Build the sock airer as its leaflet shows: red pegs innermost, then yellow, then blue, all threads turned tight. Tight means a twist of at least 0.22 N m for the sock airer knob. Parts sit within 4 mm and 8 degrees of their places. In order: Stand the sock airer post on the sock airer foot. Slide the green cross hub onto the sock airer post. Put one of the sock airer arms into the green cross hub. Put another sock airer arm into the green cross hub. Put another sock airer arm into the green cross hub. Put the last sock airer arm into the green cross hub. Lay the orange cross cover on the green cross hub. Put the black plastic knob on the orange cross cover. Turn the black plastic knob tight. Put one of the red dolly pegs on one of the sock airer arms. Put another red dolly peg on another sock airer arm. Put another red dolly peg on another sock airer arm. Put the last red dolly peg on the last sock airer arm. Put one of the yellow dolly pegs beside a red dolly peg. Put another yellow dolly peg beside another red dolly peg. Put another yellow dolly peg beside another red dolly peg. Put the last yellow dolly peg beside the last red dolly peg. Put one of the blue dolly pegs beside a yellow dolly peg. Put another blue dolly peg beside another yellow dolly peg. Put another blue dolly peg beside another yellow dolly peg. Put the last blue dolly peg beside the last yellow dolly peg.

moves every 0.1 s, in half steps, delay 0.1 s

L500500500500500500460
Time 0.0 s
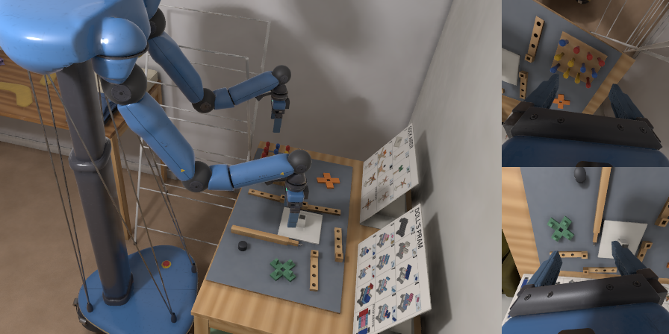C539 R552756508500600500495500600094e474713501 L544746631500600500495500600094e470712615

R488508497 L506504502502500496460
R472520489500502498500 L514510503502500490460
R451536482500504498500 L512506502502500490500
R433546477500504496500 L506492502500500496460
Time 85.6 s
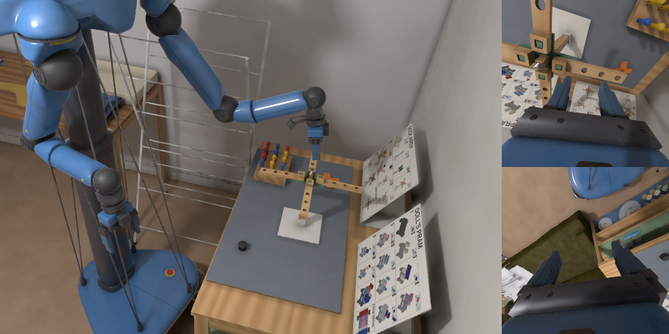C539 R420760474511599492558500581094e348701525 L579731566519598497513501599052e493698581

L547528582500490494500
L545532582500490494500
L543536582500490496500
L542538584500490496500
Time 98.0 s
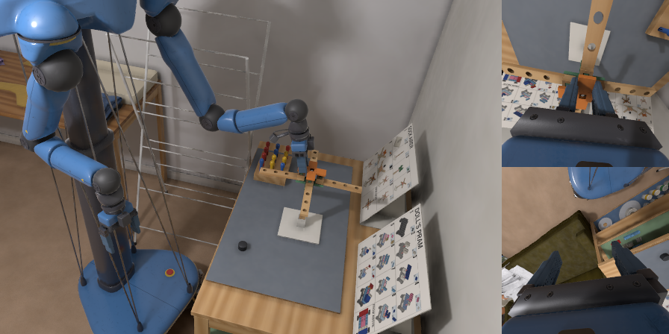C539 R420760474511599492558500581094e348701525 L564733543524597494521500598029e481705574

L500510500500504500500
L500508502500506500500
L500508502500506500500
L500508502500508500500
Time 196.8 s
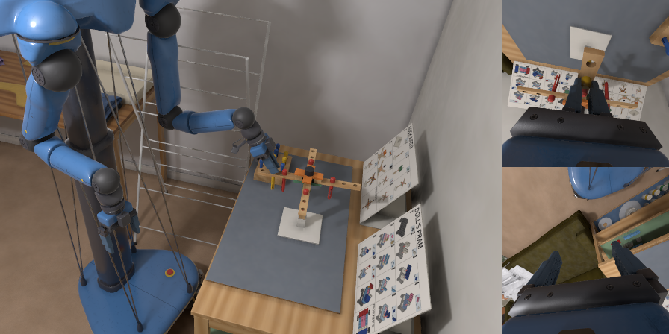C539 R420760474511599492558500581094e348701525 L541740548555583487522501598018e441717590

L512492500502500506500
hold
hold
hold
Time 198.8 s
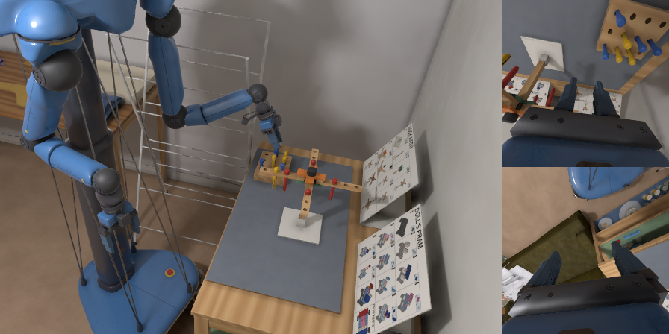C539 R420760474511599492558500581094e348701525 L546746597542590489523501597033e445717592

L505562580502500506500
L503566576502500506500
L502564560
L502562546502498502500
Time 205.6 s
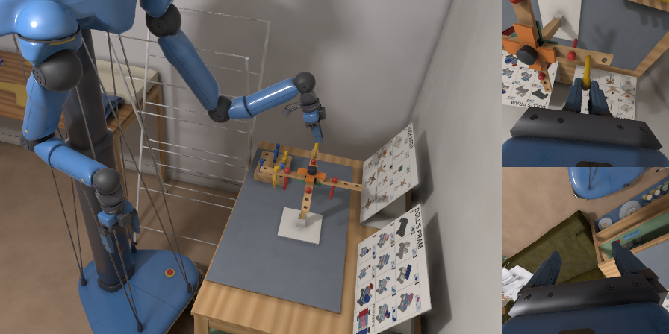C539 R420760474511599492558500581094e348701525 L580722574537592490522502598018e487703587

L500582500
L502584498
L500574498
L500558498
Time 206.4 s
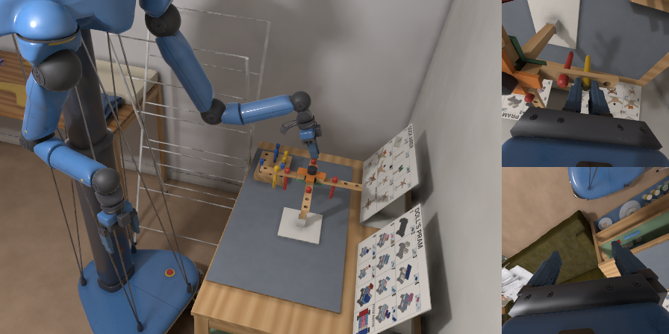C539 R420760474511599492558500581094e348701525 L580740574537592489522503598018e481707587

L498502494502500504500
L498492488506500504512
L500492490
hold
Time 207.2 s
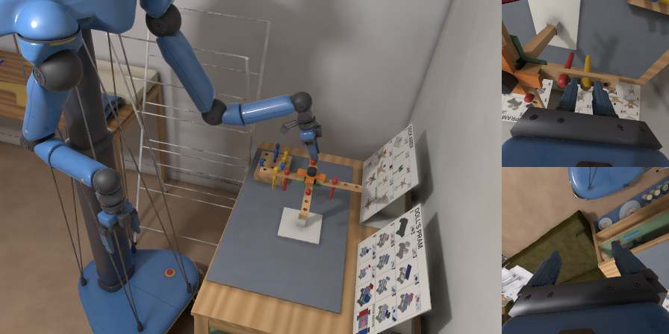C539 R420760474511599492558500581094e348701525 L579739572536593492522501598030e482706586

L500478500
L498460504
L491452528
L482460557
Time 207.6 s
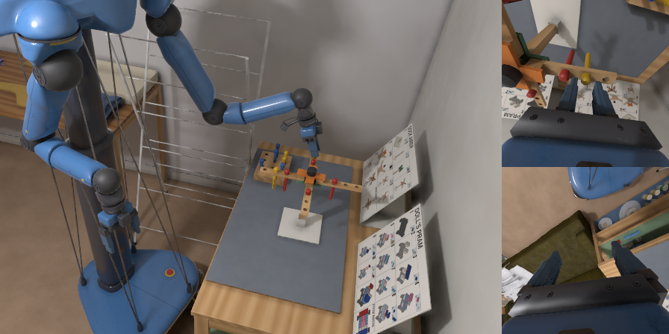C539 R420760474511599492558500581094e348701525 L579735572536593491522501598030e483706586

L475490577
L472522587500500500503
L472542587
L473550583
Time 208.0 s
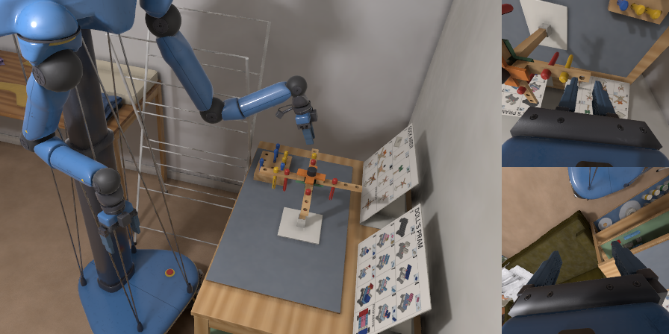C539 R420760474511599492558500581094e348701525 L574732588536593491522501598030e479708592

L473552581500500498500
L473556579
L473558575
L473560575502502500500
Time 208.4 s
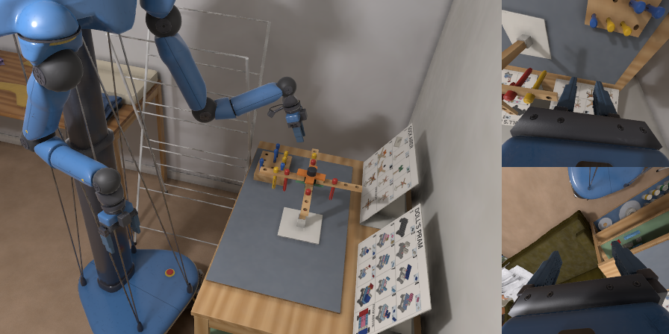C539 R420760474511599492558500581094e348701525 L568744606536593491522501598033e471711597

L475566571
L479570565
L482570553
L486566541
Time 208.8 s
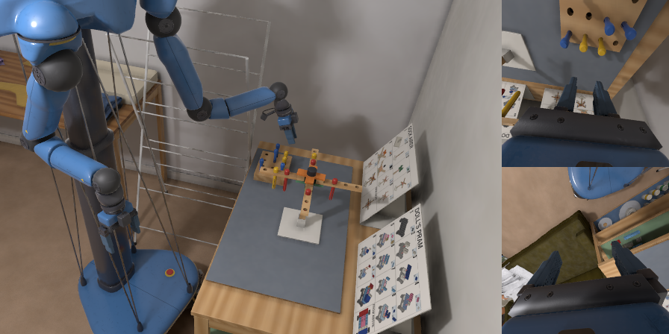C539 R420760474511599492558500581094e348701525 L563758621536593491523500597033e466712600

L491554524
L495540512
L498528506
L500520502
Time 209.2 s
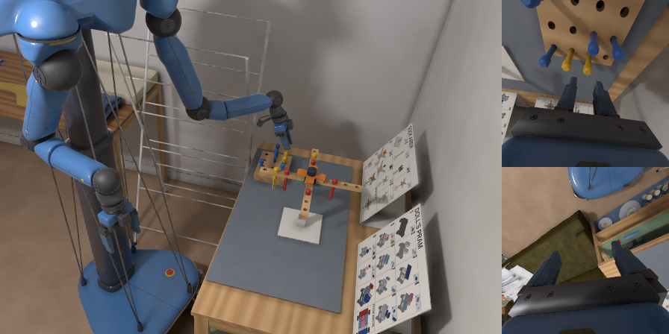C539 R420760474511599492558500581094e348701525 L561770627536593491523500597033e466712602

L500510500
hold
hold
hold
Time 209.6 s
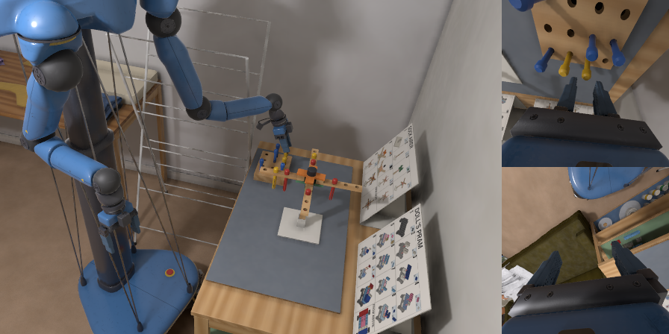C539 R420760474511599492558500581094e348701525 L561773628536593491523500597033e466712602

L500512500
L500526500
L500526498
L500518498
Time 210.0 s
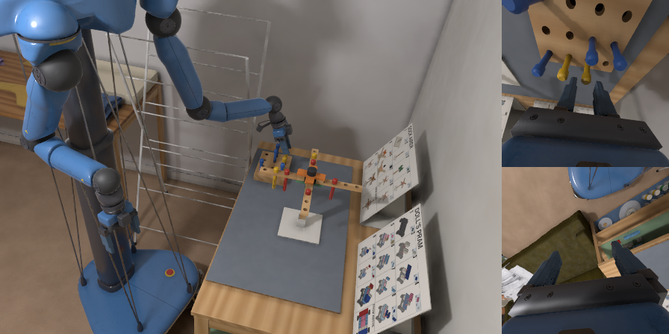C539 R420760474511599492558500581094e348701525 L561777628536593491523500597033e466712602

L500512500
L500508500
L500504500
hold
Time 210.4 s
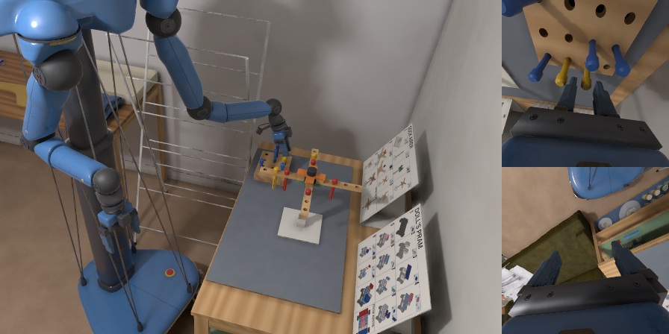C539 R420760474511599492558500581094e348701525 L561779627536593491523500597033e466712602

hold
L500500500500500500467
hold
hold
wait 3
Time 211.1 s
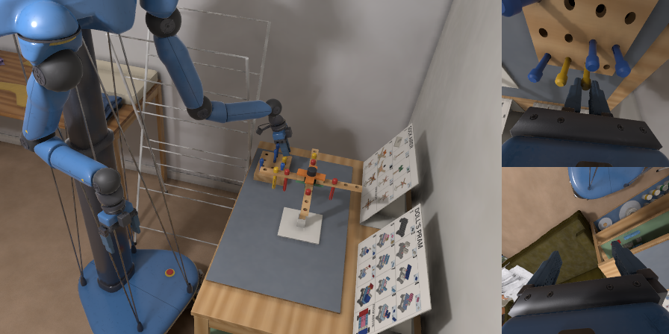C539 R420760474511599492558500581094e348701525 L561779627536593491523500597018e467712602

hold
hold
L500478500
L500452500
L504428496
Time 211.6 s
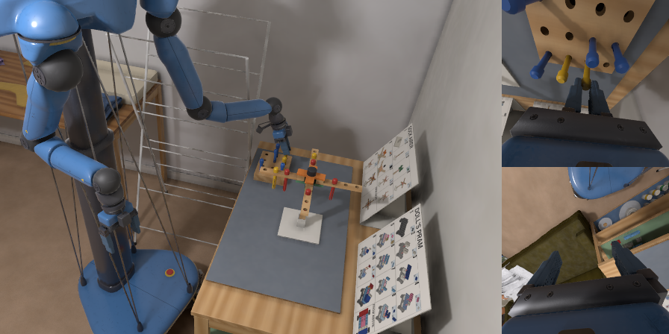C539 R420760474511599492558500581094e348701525 L561776628537593491523500597018e466712602

L512412490500500498500
L527408475502500496500
L538414460502500496500
L546424450502500496500
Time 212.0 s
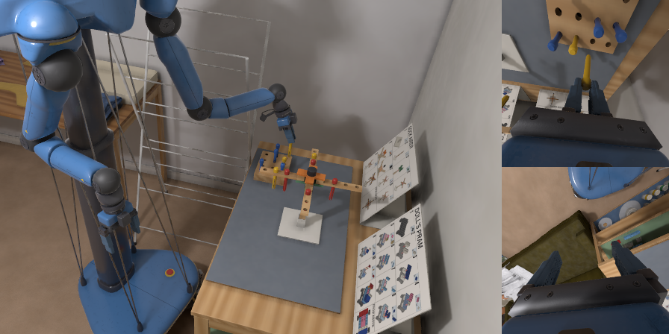C539 R420760474511599492558500581094e348701525 L565757624538592492523498597018e467712601

L552430442500500496500
L553436436500500496500
L553438434502500494500
L551442432
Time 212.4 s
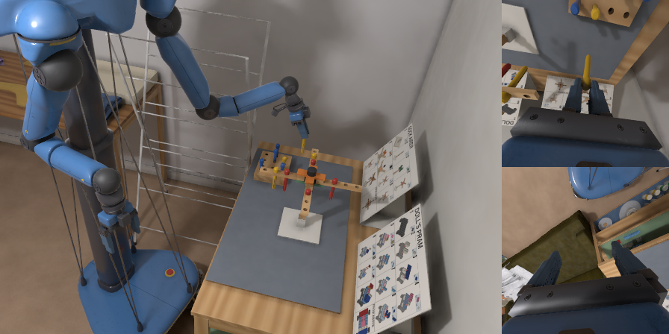C539 R420760474511599492558500581094e348701525 L576742611541591493522497597018e475709599

L549444428500500496500
L547446426500500496500
L547448424500500496500
L543448420
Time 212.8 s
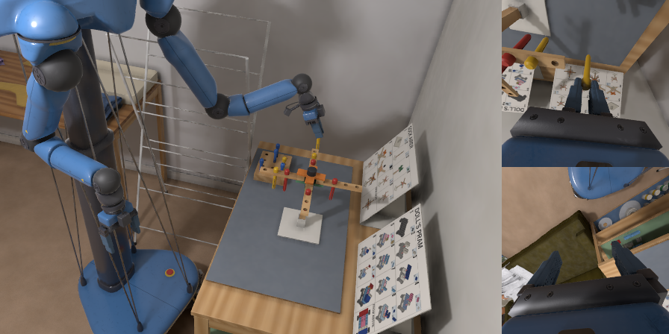C539 R420760474511599492558500581094e348701525 L586732597544590494522496597018e484705595

L537450416
L530452413498500500500
L526454411498500502500
L524456409498500504500
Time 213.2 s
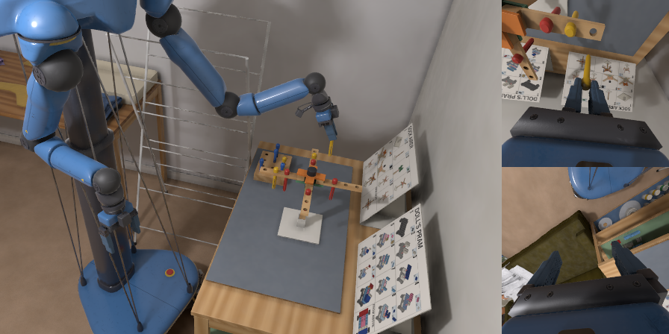C539 R420760474511599492558500581094e348701525 L595720576544589493522496598018e494699587

L522460409498500504500
L520462405498500504500
L518466405498500504500
L518476405498500504500
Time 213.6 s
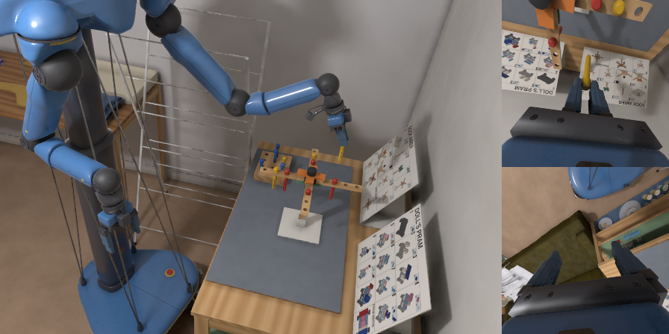C539 R420760474511599492558500581094e348701525 L600711555541591493522498598018e503690578

L516486409498502506500
L513504425
L510520446498500502500
L503530472
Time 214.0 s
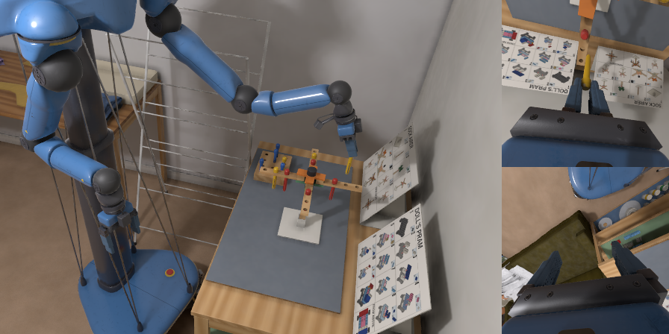C539 R420760474511599492558500581094e348701525 L603710537538592492522499597018e508680568

L502528490
L500524498500500500500
L500514500
L500510500
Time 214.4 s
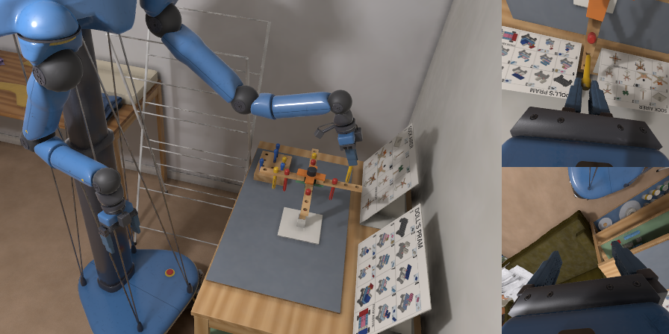C539 R420760474511599492558500581094e348701525 L603716535537592492522500598018e508680566

hold
L498502500
hold
hold
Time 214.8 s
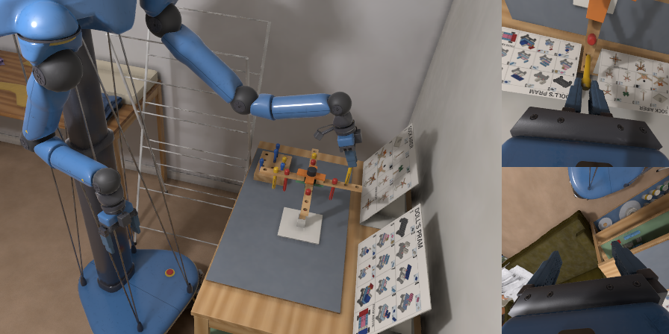C539 R420760474511599492558500581094e348701525 L603717534537592492522500598018e508680566

hold
L500504500498500502500
L500508500
L502510500
L502514500
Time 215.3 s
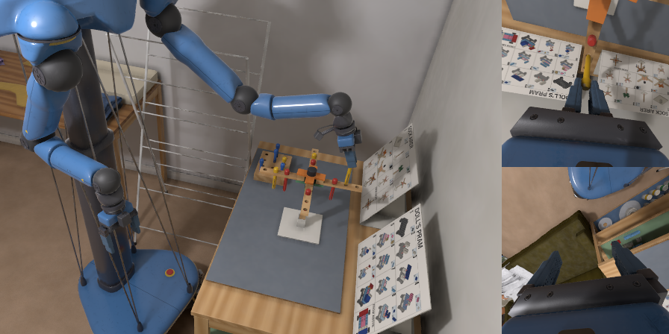C539 R420760474511599492558500581094e348701525 L603718535537593491522501598018e508680566

L506518500500500502500
L510520498500500504500
L508516498500500504500
L504516500
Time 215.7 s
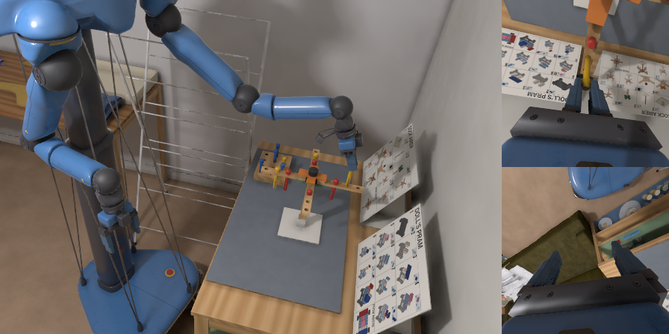C539 R420760474511599492558500581094e348701525 L605721534536593491522501598018e510678566

hold
hold
hold
L500538500502500504500
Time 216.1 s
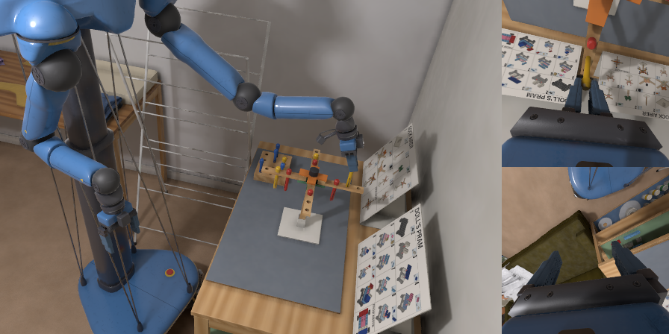C539 R420760474511599492558500581094e348701525 L605722534535593491522501598018e510677566

L498566500
L496580500500500504500
L496582500500500504500
L496570502
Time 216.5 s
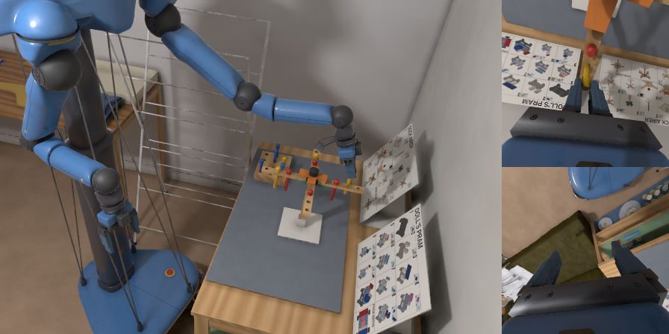C539 R420760474511599492558500581094e348701525 L605731534534594491522501598018e510677566

L496556502
L498536502
hold
hold
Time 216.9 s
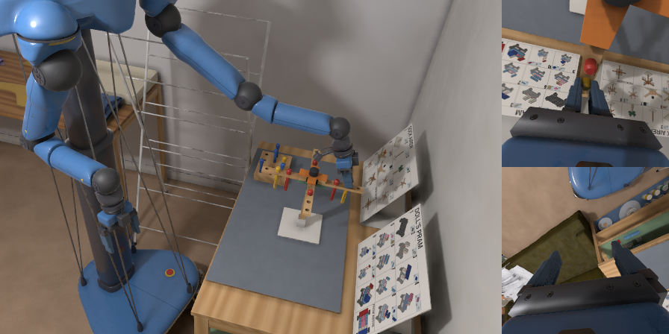C539 R420760474511599492558500581094e348701525 L605740534533594491522501598018e511676566

L498514500
L496512500
L492502502500500500500
L488492502500500498512
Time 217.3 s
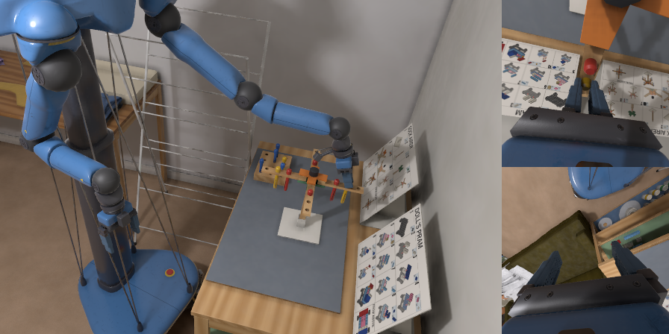C539 R420760474511599492558500581094e348701525 L605740534534594491522501598018e511676566

L488492502500500498500
hold
hold
L500494500
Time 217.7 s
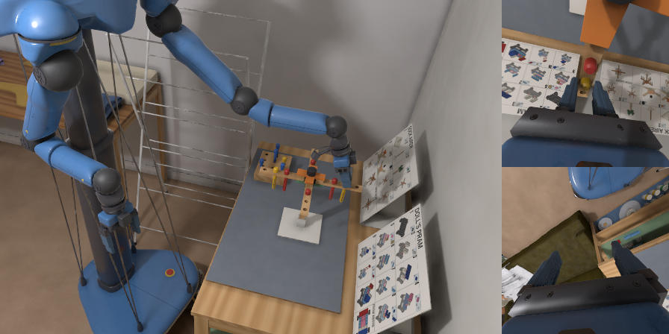C539 R420760474511599492558500581094e348701525 L603739535535593491522501598030e507681567

L500478500
L498458504
L487444527500500502500
L474442553
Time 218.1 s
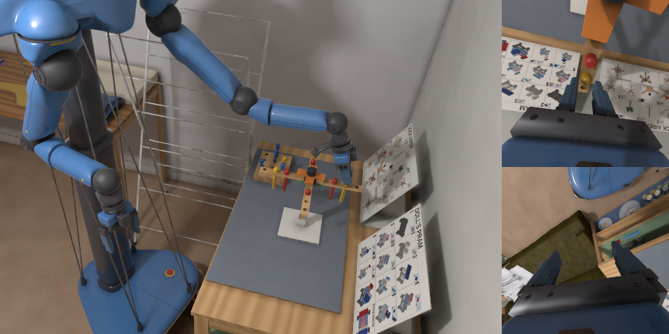C539 R420760474511599492558500581094e348701525 L603734535535593491522501598030e507682567

L463462576500500504500
L456484588500500506503
L454502594502500506500
L454514594502502506500
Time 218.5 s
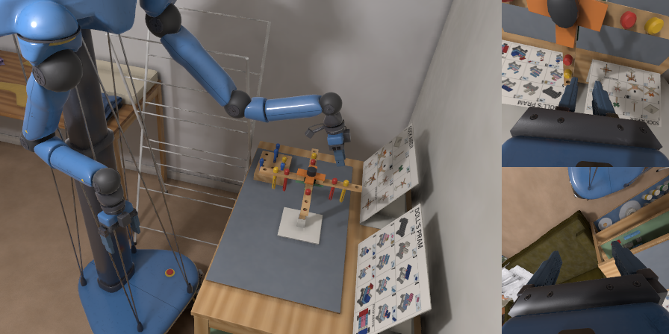C539 R420760474511599492558500581094e348701525 L596725550533594491522501598030e502690575

L454520592500502506500
L454524590500500506500
L454528588502500506500
L454530588
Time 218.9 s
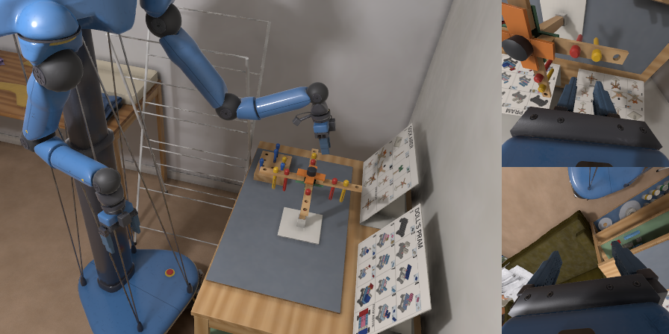C539 R420760474511599492558500581094e348701525 L586729570529595491523502597033e493699584

L454536586502500504500
L453544582502500506500
L453550578502500506500
L455554574502500504500
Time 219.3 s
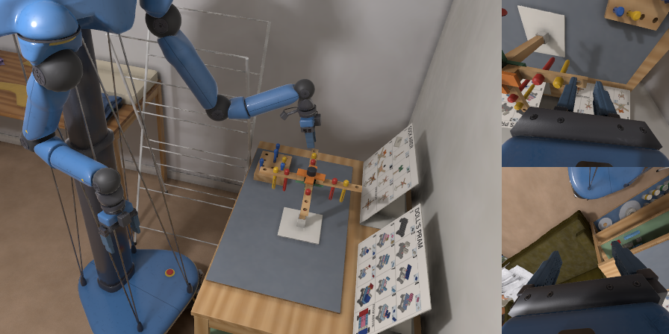C539 R420760474511599492558500581094e348701525 L575737588526596493523501597033e484705592

L457558572502500504500
L457562570502500504500
L459568566502500504500
L460572560502500504500
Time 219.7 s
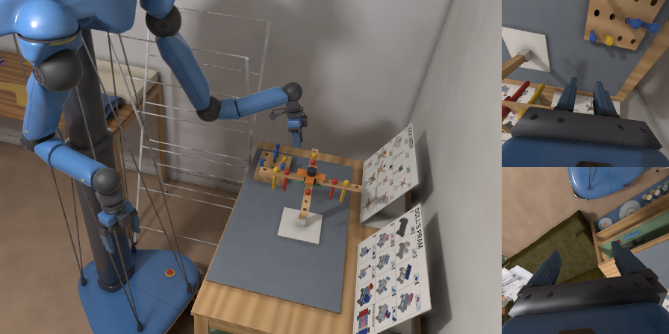C539 R420760474511599492558500581094e348701525 L566750604523597494523501597033e475709597

L468572549502500504500
L476568537
L485558523
L492544510
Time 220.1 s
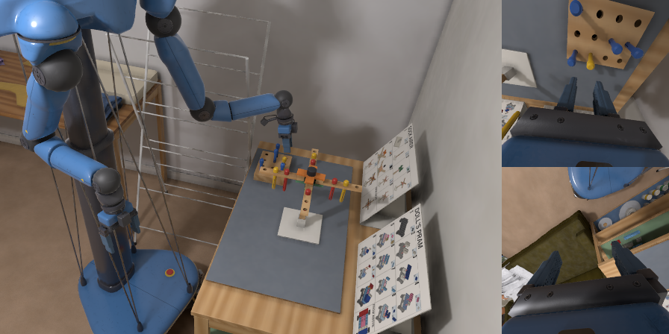C539 R420760474511599492558500581094e348701525 L559766616520598494523501597033e469711599

L498530504502500500500
L498518502
L500508500
hold
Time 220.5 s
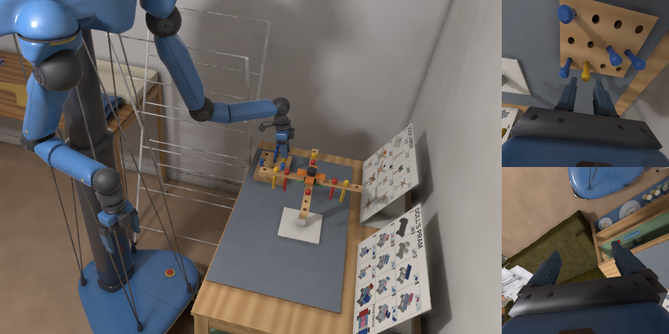C539 R420760474511599492558500581094e348701525 L558773617520598495523500597033e469712599

hold
hold
hold
L500512500
L500526500
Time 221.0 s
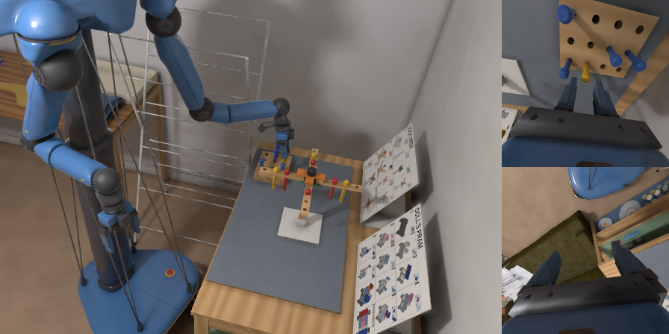C539 R420760474511599492558500581094e348701525 L558774617520598495523500597033e469712599

L500526500
L500518500
L500512500
L500508500
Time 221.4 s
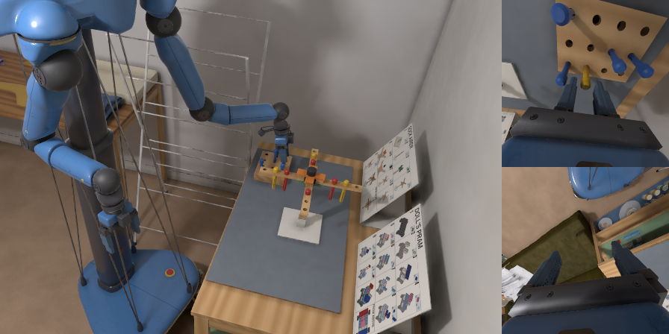C539 R420760474511599492558500581094e348701525 L558779617520598495523500597033e469711599

L500504500
hold
L500500500
L500500500500500500467
hold
L500500500
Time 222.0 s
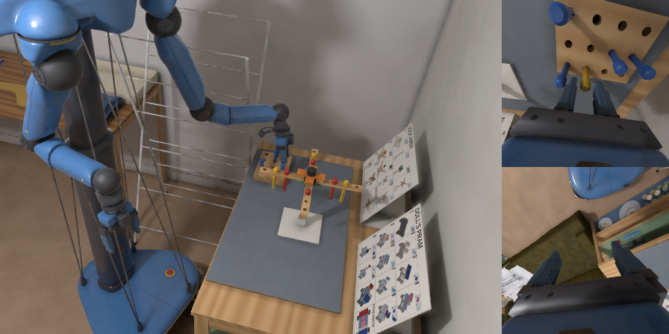C539 R420760474511599492558500581094e348701525 L558780617520598495523500597033e469711599

hold
hold
hold
hold
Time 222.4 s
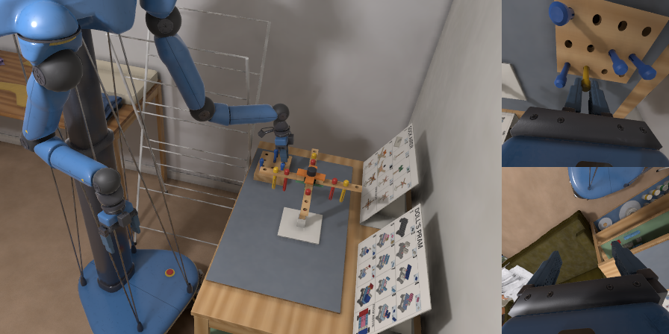C539 R420760474511599492558500581094e348701525 L558780617520598495523500597018e470711599

hold
L498476500
L500452498
L502428496
L504410490
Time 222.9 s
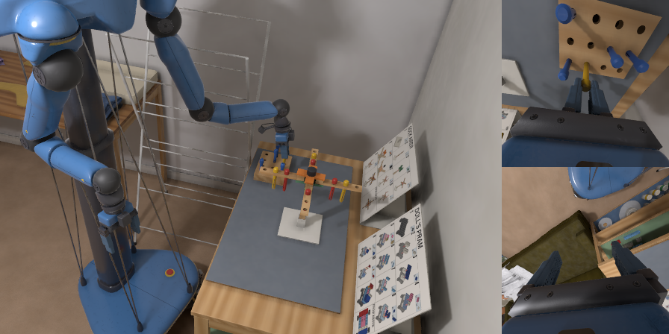C539 R420760474511599492558500581094e348701525 L558773617520598495523500597018e469712599

L505404476500500498500
L510408460502500494500
L512414445502500494500
L513420435500500494500
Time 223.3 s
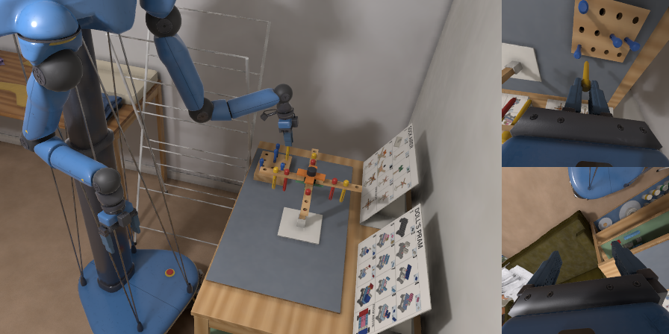C539 R420760474511599492558500581094e348701525 L559753610523597496523498597018e469712597

L513424429500500494500
L513428425500500494500
L513432423500500494500
L513434421500500492500
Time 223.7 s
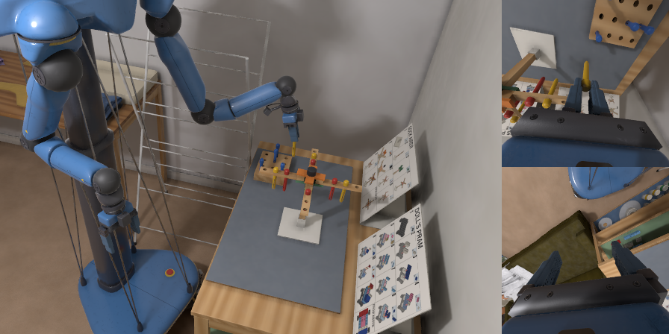C539 R420760474511599492558500581094e348701525 L562736595528596497522497597018e472711593

L513436419500500492500
L511438419498502492500
L513438419498502492500
L515440417500500492500
